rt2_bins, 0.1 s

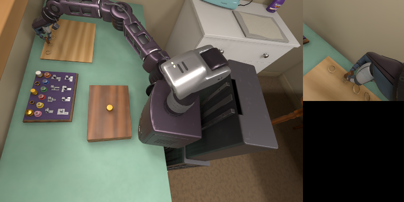R 629 -372 860, 0 0 -100, 98 18 0, 3, tips 12 27 105, 13 49 106, 5 37 59, -8 34 53, -18 33 47. Base. Camera 195 201 1490, -16 -47 -87, -97 -9 23

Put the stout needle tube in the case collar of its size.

0 125 144 134 128 128 128 255 128 128 128 128 128 128 128 128 128 128 128 128 128 128 128 128 128 128
